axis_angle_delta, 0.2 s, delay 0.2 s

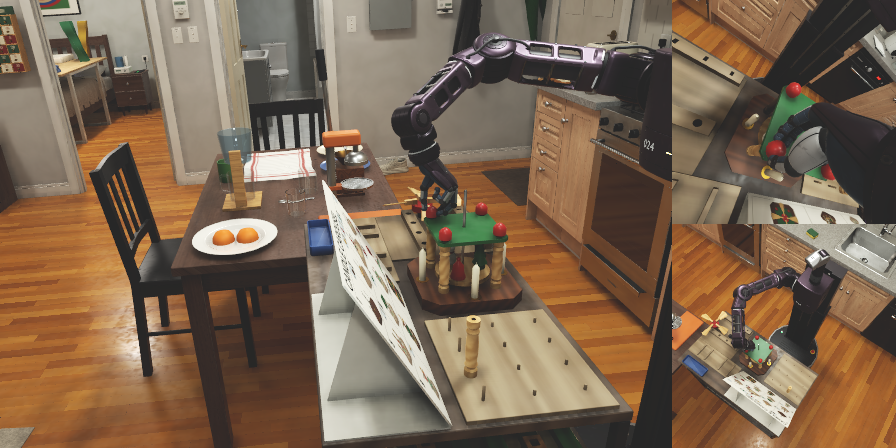R 516 -136 168, 26 -7 -96, -93 26 -27, 18, tips 14 22 104, 21 53 106, 5 54 105, -8 35 49, -17 33 44. Base. Camera 800 914 617, -6 -91 -40, -99 9 -5

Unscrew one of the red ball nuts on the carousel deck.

position: 0.1 -0.2 0.0; rotation: -0.02 0.01 1.00 39.4; gripper: 0.3; thumb: -0.1 0.7 -0.2; index: -0.2 -0.6 -0.2; middle: 0.0 -0.2 -0.1; ring: -0.1 0.1 -0.1; little: 0.0 0.1 -0.1
base: 0.0 0.0 0.0
